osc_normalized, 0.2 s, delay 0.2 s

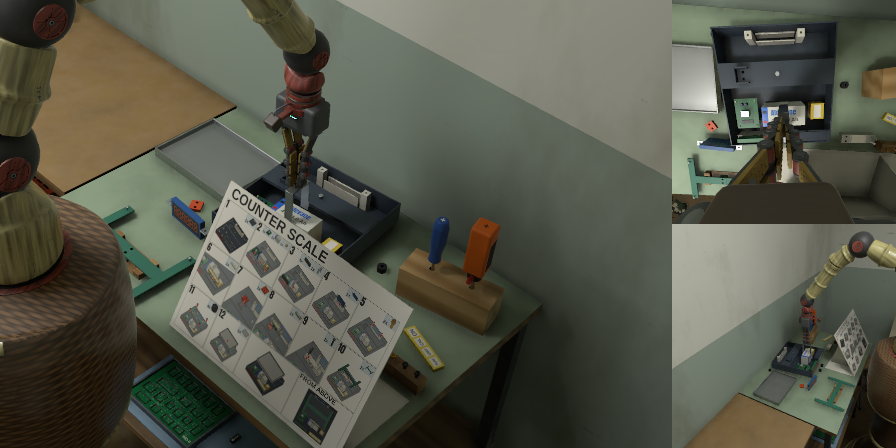R 543 -271 182, 0 -1 -100, -28 -96 1, 3. Base. Camera -845 -790 1367, 72 22 -66, 36 -93 8

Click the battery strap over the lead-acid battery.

[-0.002, 0.001, -0.005, 0.000, 0.000, 0.000, 1.00, 0.000, 0.000, 0.000]
